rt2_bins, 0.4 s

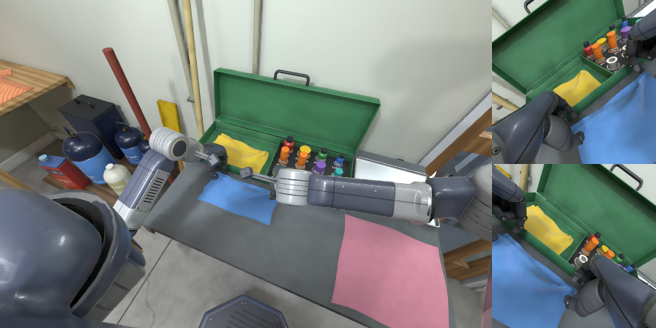R 454 81 48, -2 12 -99, 99 13 0, 16, tips 15 25 124, 15 68 125, 7 43 74, -10 40 66, -22 39 59. L 461 269 50, -2 -12 -99, -99 14 0, 16, tips 15 -25 124, 15 -69 126, 7 -43 74, -10 -40 66, -22 -39 59. Base. Head 22 50. Camera 105 30 588, 59 24 -77, 38 -93 0

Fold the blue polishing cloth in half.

0 101 129 137 129 139 124 212 128 128 128 128 128 128 128 128 128 128 128 128 128 128 128 100 130 136 126 139 132 212 128 128 128 128 128 128 128 128 128 128 128 128 128 128 128 128 128 128 128 128
